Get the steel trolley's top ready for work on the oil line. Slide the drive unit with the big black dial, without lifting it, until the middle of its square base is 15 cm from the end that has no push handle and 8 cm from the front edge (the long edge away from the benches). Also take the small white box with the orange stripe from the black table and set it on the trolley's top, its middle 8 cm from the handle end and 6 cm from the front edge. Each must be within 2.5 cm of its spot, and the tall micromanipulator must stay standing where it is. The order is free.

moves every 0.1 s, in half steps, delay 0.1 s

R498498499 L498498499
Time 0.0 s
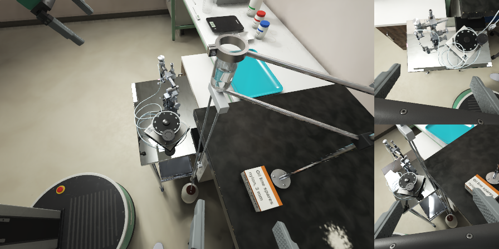C560 R519571253514561578597509476110e468588145 L429572368550586512503512401110e332563411

R498502499 L498502499
R498514499e501516503 L498514499e502512501
R497530498e502532501 L497528498e502526501
R498542499e502544501 L497540498e502538501
R499548497e499550502 L499550497e500546500
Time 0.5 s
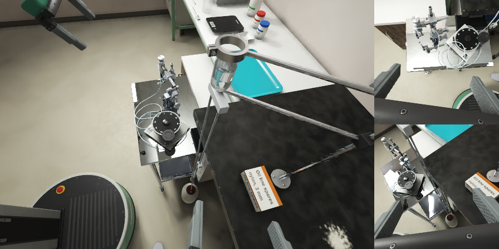C560 R519576253514561578597509476110e468591145 L429577368550586512503512401110e332566411

R499552497e497550501 L498552499e498548499
R497546498e498546499 L498546499e500544500
R497542498e500544500 L497542498e502540501
R498542499e501544503 L498542499e502540501
R498540499e501542503 L498540499e502538501
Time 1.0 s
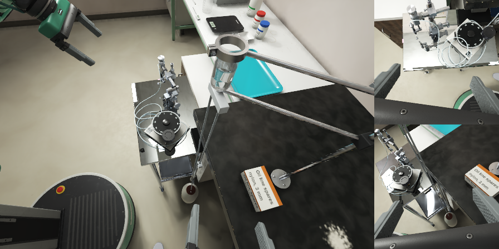C560 R519589253514561578597509476110e468604144 L429590368550586512503512401110e332579411

R498536499e501540503 L498536499e502536501
R498534499e502538501 L497534498e502532501
R498536499e503540502 L497536498e502534501
R498530499e505540503 L498530499e503532502
R498518499e504526505 L498516499e503518502
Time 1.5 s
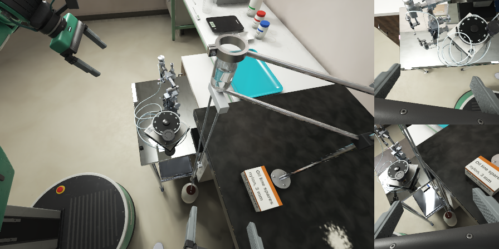C560 R519599253514561578597509476110e468614144 L429601368550586512503512401110e332590411

L498504499
hold
hold
hold
hold
L505512506502502494495
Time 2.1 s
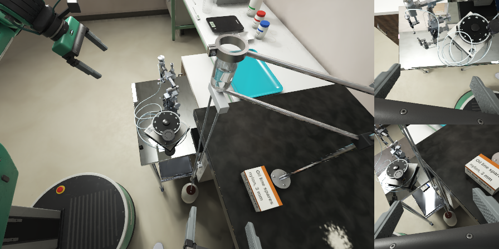C560 R519601253514561578597509476110e468618145 L429602368550586512503512401110e332593411

L513528516502504487482
R498498499 L525550527500508478500
L538566533498510472487
L553574529497508469500
L564574517495506468487
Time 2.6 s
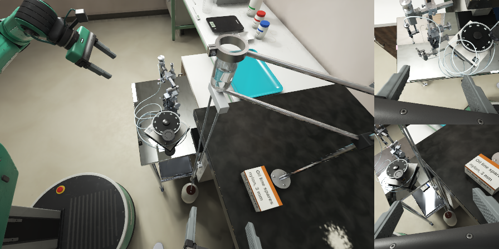C560 R519601253514561578597509476110e468618145 L435612373562578509500511401079e326611406

L575568500496504471500
L580558487495502475500
L572540477494500484500e538466526
L558524472494498491500e547440537
L550516473496496495500e554448535
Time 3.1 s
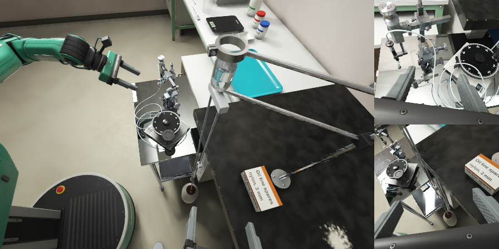C560 R519601253514561578597509476110e468618145 L454629373578562503499507400066e327619403

L546514476498496496500e557480522
L543512476497496498500e563520507
L541508475497494501500e569556494
L543506473496494502500
L549506468496494502500
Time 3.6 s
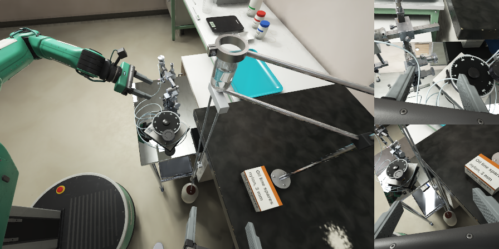C560 R519601253514561578597509476110e468618145 L466633366580560505503504400066e343618407

L564506456495492507500
L575504447498490511500
L577500444497490512500
L568496447495490514500
L556494454495490514500
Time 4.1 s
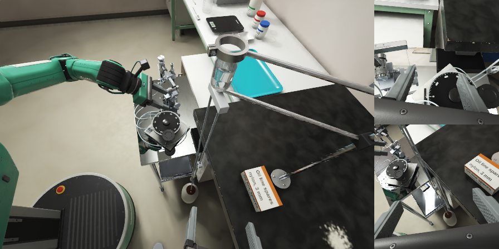C560 R519601253514561578597509476110e468618145 L484635354574566509511501401066e373638397

L546494461497492512500
L534496472499494509500
L521496483498496506500
L507498493
hold
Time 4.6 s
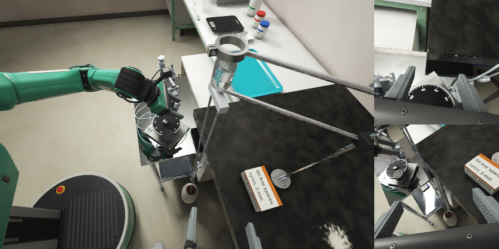C560 R519601253514561578597509476110e468618145 L495634345567574512517500402066e395641387

L497498501
hold
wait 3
L497496501
hold
L497498501
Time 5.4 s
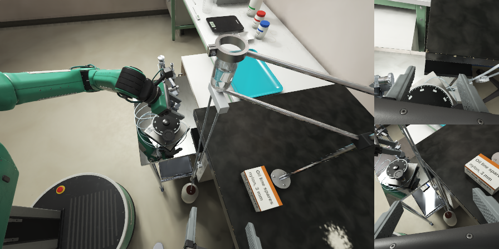C560 R519601253514561578597509476110e468618145 L496634345566574512517500402066e396641387

hold
L498500499502500501466
L503512499501500503500
L507528500498500506500
L511544502498500511500
L512552503498500513500
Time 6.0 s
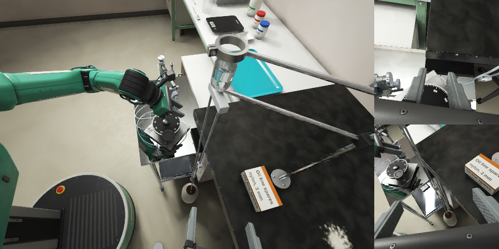C560 R519601253514561578597509476110e468618145 L497639345564576511517500402032e396641386

L513556502497500512500
L514556500497502512500
L519556504499502512500
L523556506499500512500
L525556505497500512500
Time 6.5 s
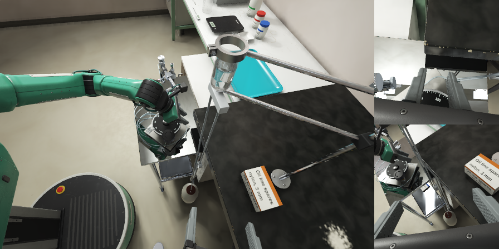C560 R519601253514561578597509476110e468618145 L502654346554583510517501401032e397644383

L527556506497500512500
L523548506498500513500
L513538502498500513500
L504522501498500513500
L496508499497500512500
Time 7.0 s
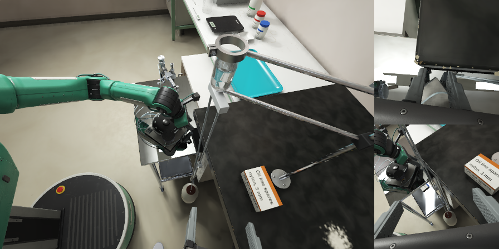C560 R519601253514561578597509476110e468618145 L507667347543590508517500401032e402645379

L494502498497500512500
L493502500497500512500
L493500500499500512500
L491498499499500512500
L491500499498500511500
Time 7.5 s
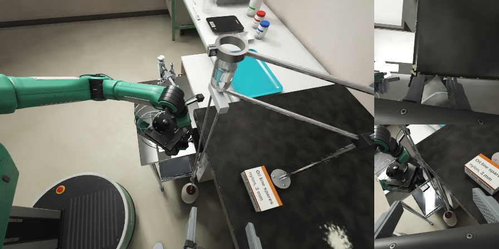C560 R519601253514561578597509476110e468618145 L506668347533594506517500401032e405644378

L488500499497500512500
L483502503497500515500
L478502504498500518500
L468502507498500518500
L460502509498500518500
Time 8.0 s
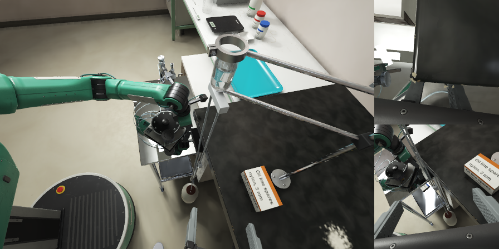C560 R519601253514561578597509476110e468618145 L504669347522598503517499401034e409642377

R496496499 L452502510500502514500e486484524
L449502511500502510497e477484530
L450502512
L457502509
R497498501 L467502506
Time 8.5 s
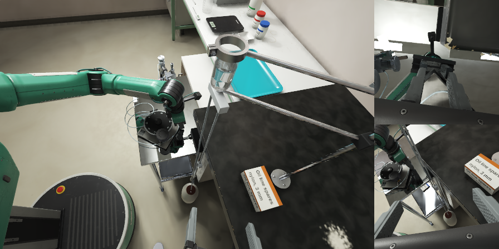C560 R519601253513561578597509477110e468618144 L495669350516599502518499402033e404640382

hold
L486500500
hold
hold
R512502503501496498500 L503492502501500503507
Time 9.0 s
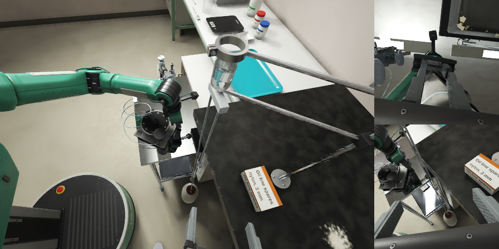C560 R519601253514561578597509477110e468618145 L493669350515599503517500401033e402640383

R530506506499490497500 L512480503
R553516507499484497500 L515456503500500500500
R572524508501478496496 L507438500501502496500e518458520
R584530509502476494500 L498416496501506488500e507452529
R586534508502476494500 L491406492502512482500
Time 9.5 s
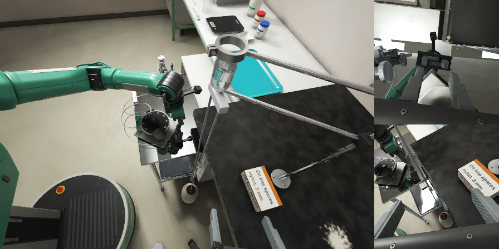C560 R532605254504560580599506490106e472618152 L495659351516599503516500401040e406635384

R584540504502478494500 L490418483503518478500
R584542502502478494500 L489438478503522475500
R579546501502480494500 L488452475501526474500
R572544498503484495500 L488458475500526476509
R563542497502488497500 L486464474499528477500
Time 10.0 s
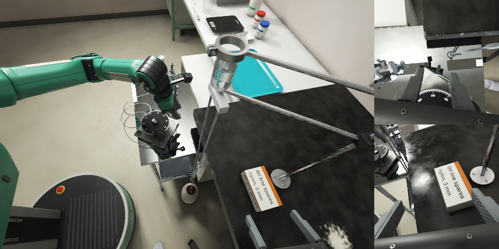C560 R555617255490559580599502512106e480614170 L493641345537593499497500400043e402629391

R554538496502490497500 L484466470499530477509
R538528497501492498500 L484468470496530478500
R522518496501496498500 L483470469495530479508
R508508498 L483470469495530482500
R501502498498500499500 L482468466495532482509
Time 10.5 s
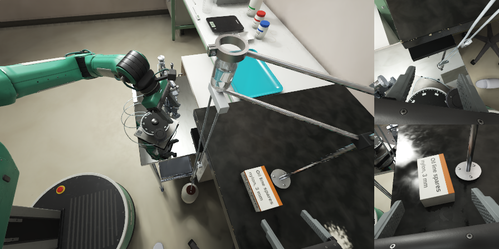C560 R566625254484557581598500519106e484605185 L489632338553583484470500404066e394629395

R498498499 L482470466492532483500
L479472466491532484509
L479472466492534487500
L478472465492534487508
L478470465492534487500
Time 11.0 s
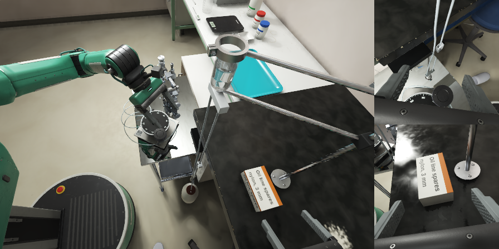C560 R566625254484557580598500520106e485604186 L484625329555574462443500418091e388630397

L475472466491534489509
L475472466490534490500
L475472466491534492503
L475470466491534492500
L475472466490534493500
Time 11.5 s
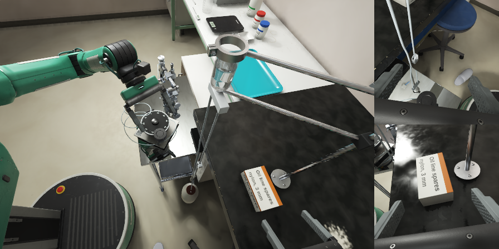C560 R566625254484558580598500520106e485604186 L478618320546565439420501440104e386630397

L475476469489532495500
L478478473491526496500
L482484480495520497500
L487488487497514498500
hold
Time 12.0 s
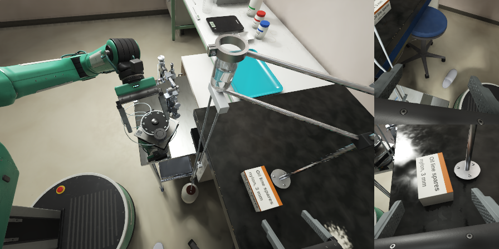C560 R566625254484558580598500520106e485604186 L472612314532558425408500461104e389632395

hold
L498498499
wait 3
R494496498
L498500496
hold
L498498499
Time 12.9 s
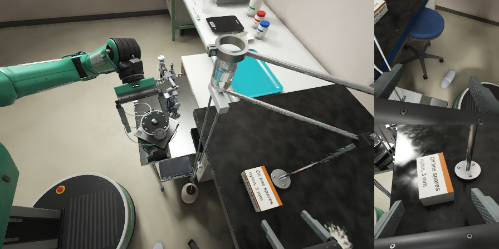C560 R566625254484558580598500519106e484605186 L472612313531557424408500462104e390632395

R496498499
hold
R495502504500500500497
R490514518500498500497
R485526533500498500497
R482534544
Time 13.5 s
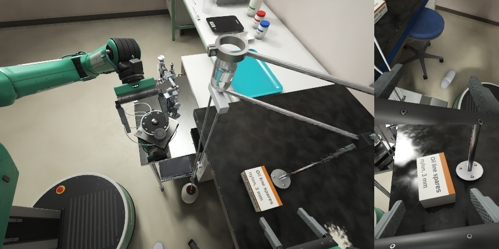C560 R565627257483558580598500520100e484606186 L472612313531557424408500462104e390632395

R484534545
R485532540500498500500
R488526535500498500497
R490524529
R490522525501500498497
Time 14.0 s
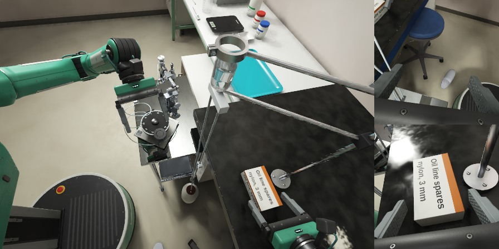C560 R562636268482558580598500521097e483611192 L472612313531557424408500462104e390632395

R492518519
R494510513
hold
R497500501
R497498498500500500497
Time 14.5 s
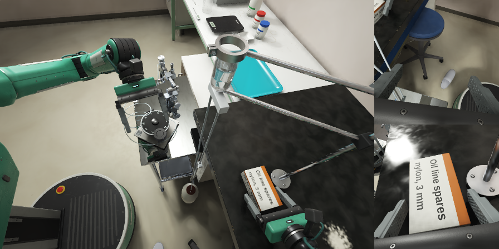C560 R561640272483557580598500521094e483613195 L472612313531557424408500462104e390632395

hold
R497496498500500500497
hold
R498498499500500500497
hold
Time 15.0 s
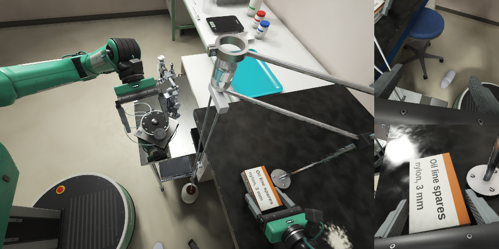C560 R561640272483557580598500522085e483613195 L472612313531557424408500462104e390632395

R496498499500500500497
hold
R497498498500500500497
hold
R497496498500500500497
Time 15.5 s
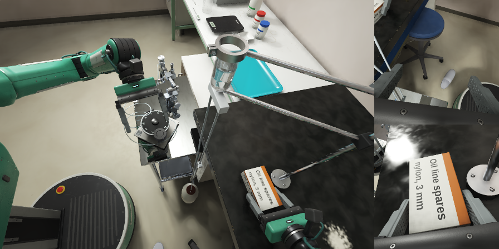C560 R561640272482558580598500522079e483613195 L472612313531557424408500462104e390632395

hold
R497498498500500500497
hold
R498498499500500500497
hold
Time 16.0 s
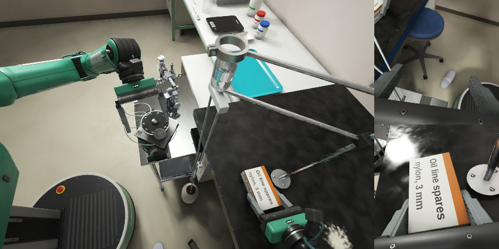C560 R561640272482558580598500522070e483612195 L472612313531557424408500462104e390632395

R496498499501500498497
R496498499
R497498498500500500497
R498498499500500500497
R498498499500500500497
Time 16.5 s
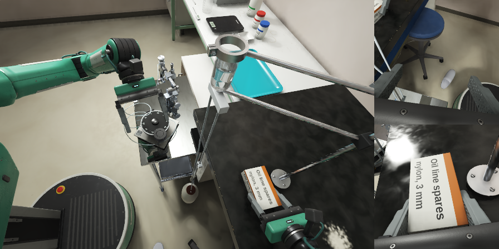C560 R561640272482557580598500522069e483613195 L472612313531557424408500462104e390632395

R497498498500500500497
R497498498500500500497
R497496498500500500497
R489482498500500500497
R481466496500498500497
R458456491500496500497
